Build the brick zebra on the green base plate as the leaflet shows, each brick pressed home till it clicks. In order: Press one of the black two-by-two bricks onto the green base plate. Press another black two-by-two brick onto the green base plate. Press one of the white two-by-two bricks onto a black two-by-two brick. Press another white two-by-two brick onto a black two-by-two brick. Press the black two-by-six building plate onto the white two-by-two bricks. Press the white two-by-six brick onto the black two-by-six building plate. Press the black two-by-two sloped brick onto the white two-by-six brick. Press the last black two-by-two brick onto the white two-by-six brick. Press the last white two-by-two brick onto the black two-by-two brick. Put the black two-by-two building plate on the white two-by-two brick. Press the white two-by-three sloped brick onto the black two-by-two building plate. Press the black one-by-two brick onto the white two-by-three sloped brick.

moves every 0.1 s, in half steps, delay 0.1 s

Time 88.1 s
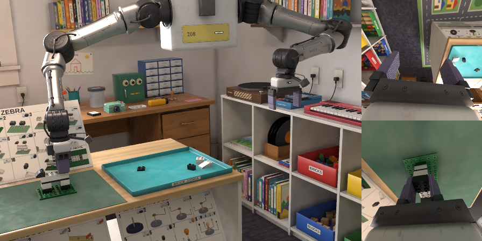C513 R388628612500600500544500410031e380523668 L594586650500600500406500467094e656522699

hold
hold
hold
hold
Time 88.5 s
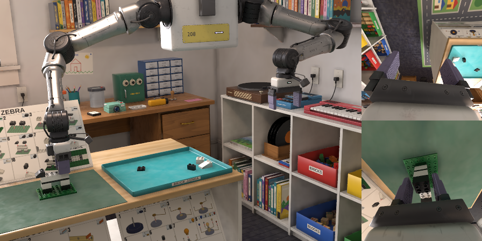C513 R388629612500600500544500410046e380524668 L594586650500600500406500467094e656522699

hold
R500484500
R504470501500498500500
R523458512500492500500
R549456524500486500500
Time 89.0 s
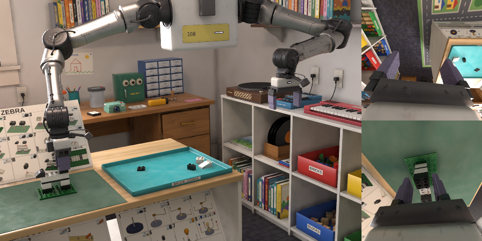C513 R389624613500600500545500411046e379520668 L594586650500600500406500467094e656522699

R573468537500482500500
R590486546500480500500
R600500550500480500500
R600508550501480499500
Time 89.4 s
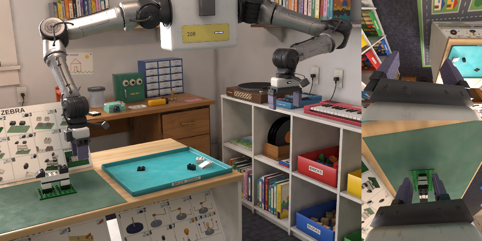C513 R406619621500600500557500418046e377510666 L594586650500600500406500467094e656522699

R600512548501480499500
R599512546500478500500
R599512549500478500500
R599514549500480500500
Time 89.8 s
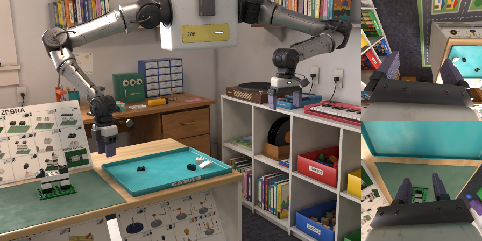C513 R428621632500600500569500428046e378519669 L594586650500600500406500467094e656522699

R597514548499480499500
R597512548501478499500e530574513
R599512549501478499500e537576509
R600512548500480500500
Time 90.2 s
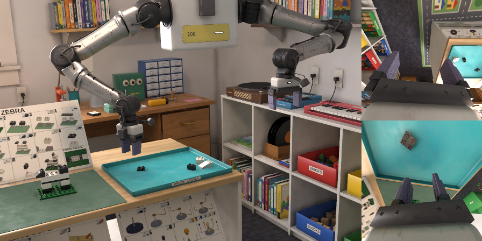C513 R449624643500600500580500440046e384536673 L594586650500600500406500467094e656522699

R599512549500480500500
R599512549500478500500
R597512548500478500500
R599512549500480500500
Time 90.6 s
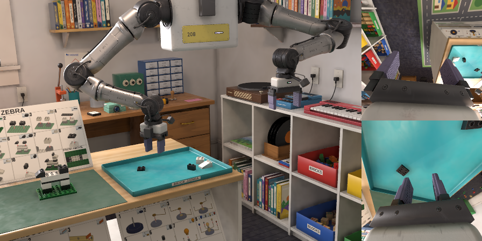C513 R471626653500600500589500454046e395553676 L594586650500600500406500467094e656522699

R599512549500480500500
R599514549500478500500e576562506
R597514548501478499500e579556504
R596514546501480499500e582552506
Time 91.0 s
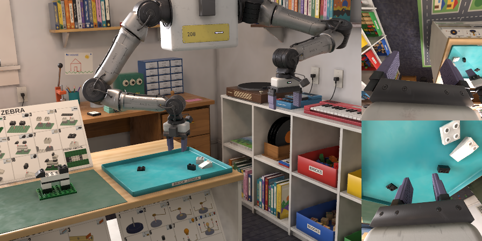C513 R492629664500600500595500469046e411569678 L594586650500600500406500467094e656522699

R589514545500480500500
R576516537500480500500
R549518524500482500500
R527518513500486500500
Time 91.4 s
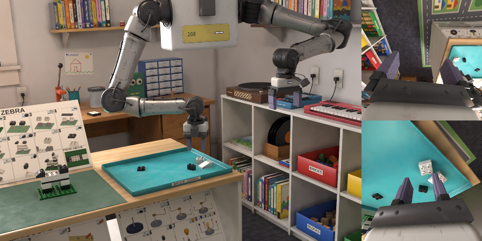C513 R511633673500600500599500483046e428579680 L594586650500600500406500467094e656522699

R510510504
hold
hold
R499512501
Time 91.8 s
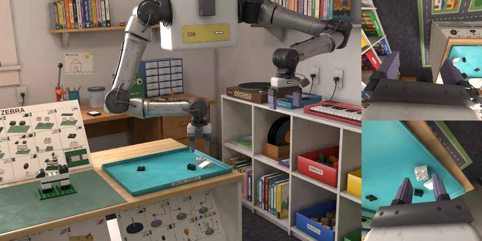C513 R513634674500600500599500488046e432580680 L594586650500600500406500467094e656522699

R499524501
R500532500
R500536500
R500534500
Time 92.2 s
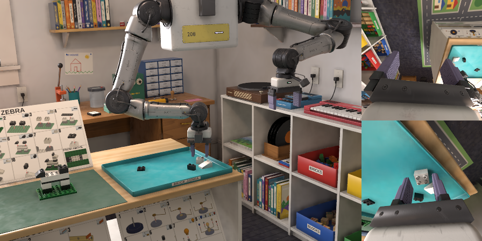C513 R513641674500600500599500488046e432581681 L594586650500600500406500467094e656522699

R500526500
R499516499
R499510499
hold
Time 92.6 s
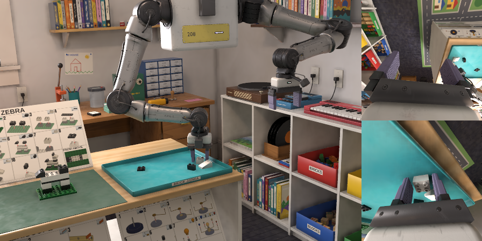C513 R512645674500600500599500488046e433581682 L594586650500600500406500467094e656522699

hold
R500500500500500500460
R500500500500500500460
R500500500500500500460
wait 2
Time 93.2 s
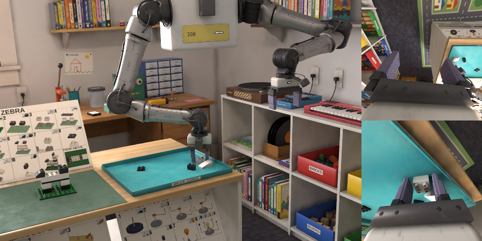C513 R512645674500600500599500488041e433581682 L594586650500600500406500467094e656522699

R500500500500500500463
hold
hold
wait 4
R500486500e494496491
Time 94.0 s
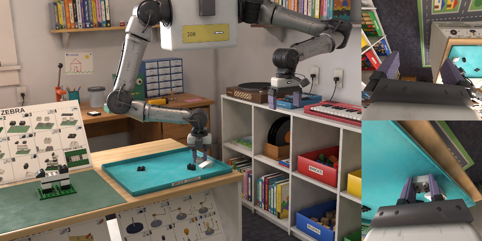C513 R512645674500600500599500488031e433581682 L594586650500600500406500467094e656522699

R496468499e489494489
R477452488500506500500e470488490
R456444478500512500500
R431450467500518500500
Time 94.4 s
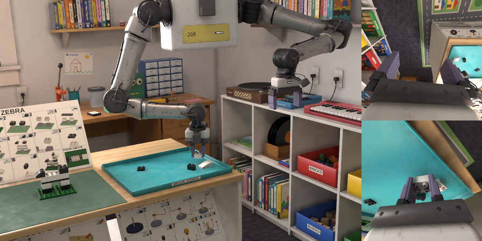C513 R509637672500600500599500485031e430580680 L594586650500600500406500467094e656522699

R413462457500520500500
R403472452500520500500
R400478452500522500500e415438485
R400484452500522500500
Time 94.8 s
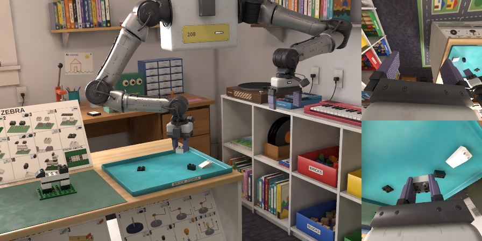C513 R490629663501600500596499470031e413571678 L594586650500600500406500467094e656522699

R400486450500520500500
R401486451500520500500
R401486451500522500500
R401486451500522500500
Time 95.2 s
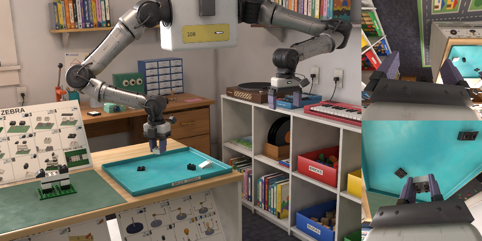C513 R469626652501600500590499455031e396555676 L594586650500600500406500467094e656522699

R401486451499520501500
R401486451499520501500e454412478
R401486451500520500500
R400484450500522500500
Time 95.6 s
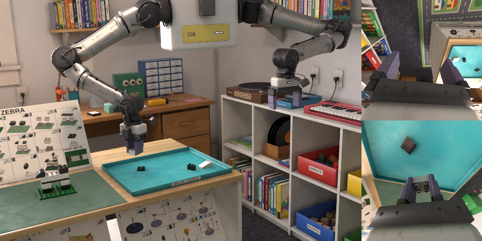C513 R447623642500600500581500442031e385537672 L594586650500600500406500467094e656522699

R400484452500522500500
R400486452500520500500
R400486450501520501500
R401486451501520501500
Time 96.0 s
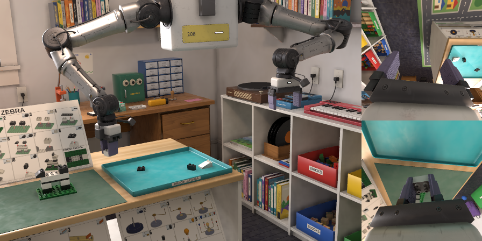C513 R425620631500600500571500430031e379519668 L594586650500600500406500467094e656522699

R401486451500522500500
R401488451500522500500
R403490452500520500500
R410498457499520501500
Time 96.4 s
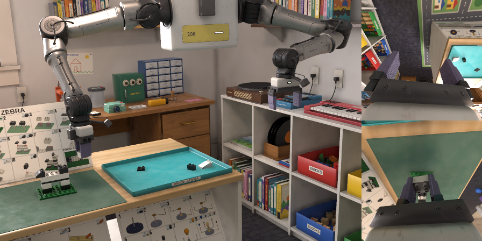C513 R403617620500600501558500419031e377508665 L594586650500600500406500467094e656522699

R423508461499520501500
R451518476500518500500
R479524490500514500500
R493520499
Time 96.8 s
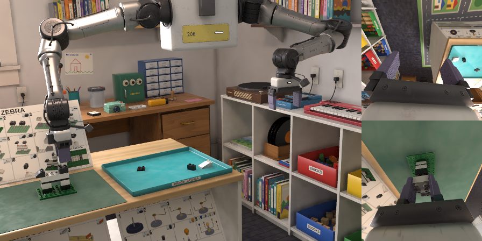C513 R389619613501600500546500411031e378511665 L594586650500600500406500467094e656522699

R499512499
hold
hold
hold
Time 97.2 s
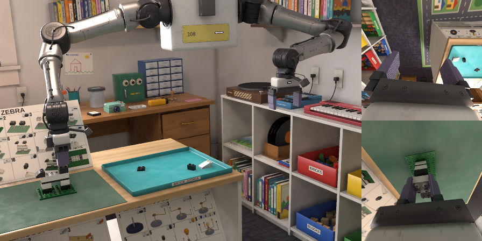C513 R389621613500600500545500411031e378514666 L594586650500600500406500467094e656522699

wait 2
R501504501500502500500
R501508501
R500508500
R499508499
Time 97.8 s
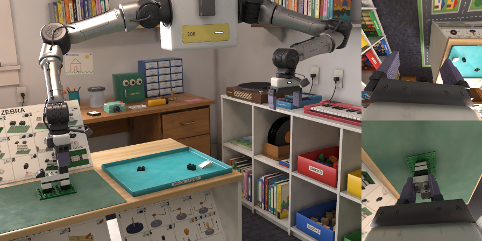C513 R389622613500600500544500410031e378515666 L594586650500600500406500467094e656522699

R500514500
R504518504
R503518506
hold
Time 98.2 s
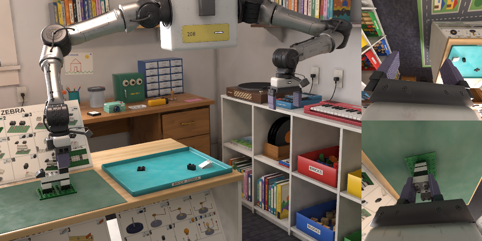C513 R389624613500600500544500410031e379517667 L593586650500600500406500467094e656522699

hold
R503508503
R500502500500500500516
hold
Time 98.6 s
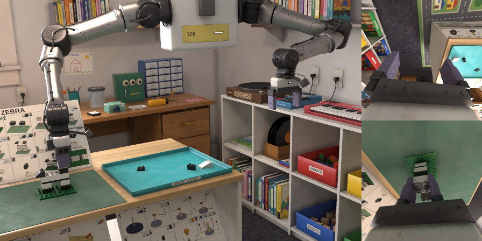C513 R389624613500600500544500410031e378517667 L593586650500600500406500467094e656522699

hold
hold
hold
hold
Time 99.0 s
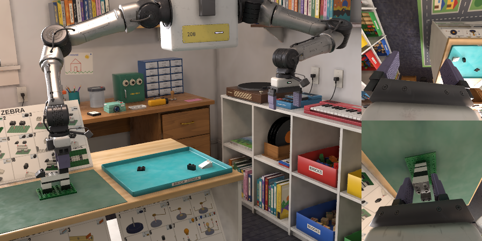C513 R389624613500600500544500410046e379517667 L594586650500600500406500467094e656522699

hold
hold
R500486500
R503472503
R515460513500490500500
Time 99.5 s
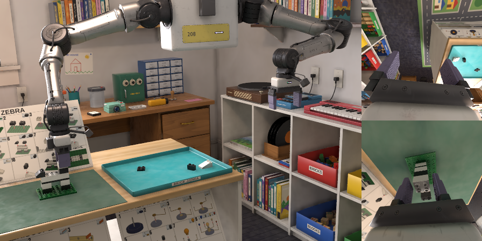C513 R389622613500600500544500410047e378516666 L594586650500600500406500467094e656522699

R535456524500478500500
R558472542500470500500
R573494552500466500500
R580512559501464499500
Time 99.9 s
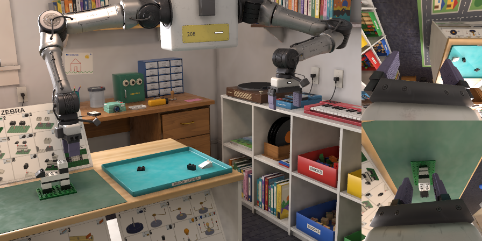C513 R398615619500600500559500419047e377504664 L593586650500600500406500467094e656522699

R582520557501462499500
R580526556500462500500
R577528556500464500500
R577528556500464500500
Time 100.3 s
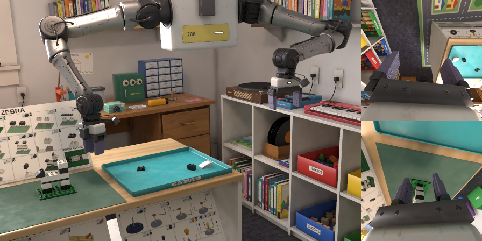C513 R416619632500600500580500439047e377508666 L594586650500600500406500467094e656522699

R577528556500462500500
R579528554501462499500
R579528554501464499500
R577530556500464500500
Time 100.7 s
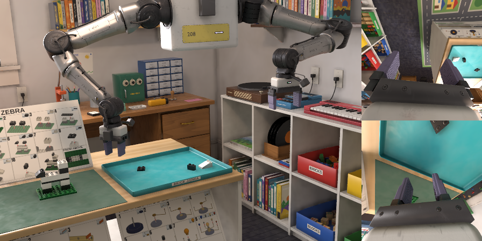C513 R433625644500600500593500464047e379522671 L594586650500600500406500467094e656522699

R576530554500464500500
R569530550500462500500
R560528542500464500500
R539526529500470500500
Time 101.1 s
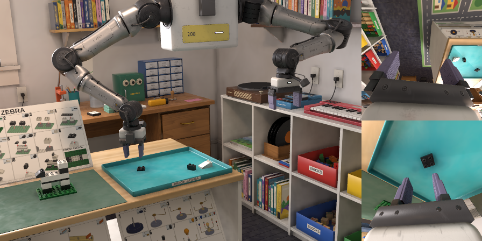C513 R449632655500600500600500492047e384538676 L594586650500600500406500467094e656522699

R521522516500476500500
R507512504
R500504500500496500500
hold
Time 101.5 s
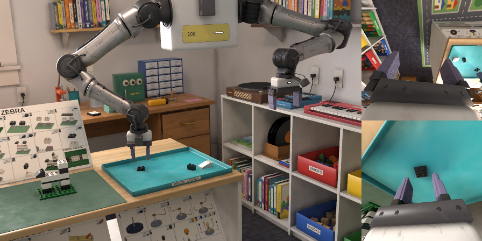C513 R453636658500600500600500506047e387544678 L594586650500600500406500467094e656522699

hold
R500510500
R499520501500502500500
R499530501
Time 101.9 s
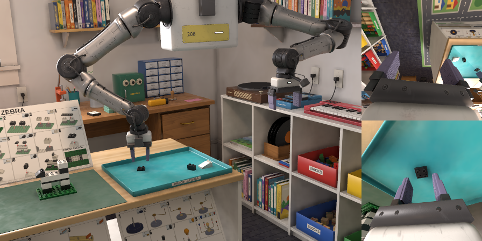C513 R453637658500600500600500506047e388545678 L594586650500600500406500467094e656522699

R499536501
R500534500
R500526500
R500516500
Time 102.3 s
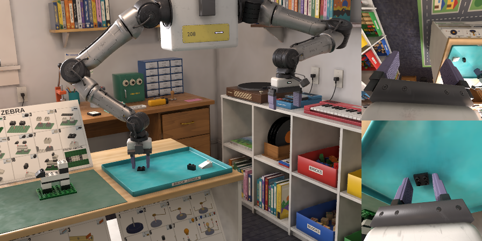C513 R452644658500600500600500505047e390549679 L594586650500600500406500467094e656522699

R500508500
R500504500
hold
hold
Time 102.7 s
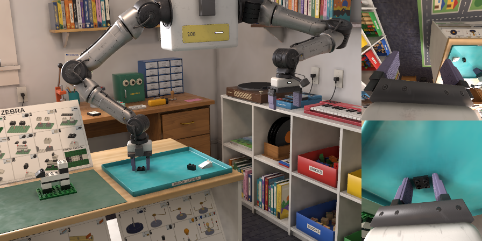C513 R453646659500600500600500505047e391550680 L594586650500600500406500467094e656522699

R500500500500500500460
R500500500500500500460
R500500500500500500460
hold
R500500500500500500460
R500500500500500500465
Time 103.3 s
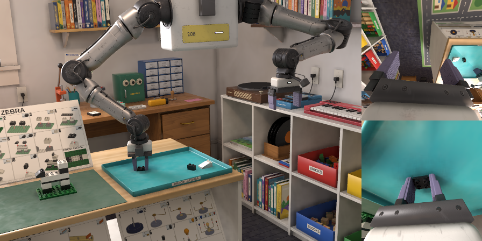C513 R453646658500600500600500505031e391550680 L594586650500600500406500467094e656522699

hold
hold
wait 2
R500486500
R497470497500502500500
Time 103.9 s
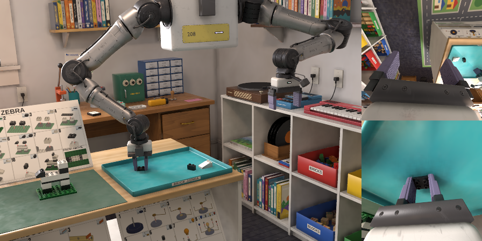C513 R453646659500600500600500505031e391550680 L594586650500600500406500467094e656522699

R482454487500510500500
R466444477500520500500
R447444463500528500500
R433450451500534500500
